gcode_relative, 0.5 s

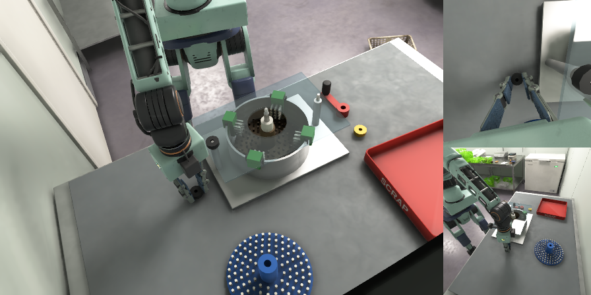R 604 -42 889, -1 1 -100, -50 86 1, 27. Base. Camera 1020 76 1578, -60 -5 -80, 11 98 -14

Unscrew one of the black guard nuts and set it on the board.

G91 G1 X-0.1 Y0.1 Z-2.8 A0.0 B0.0 C0.0 S19.7
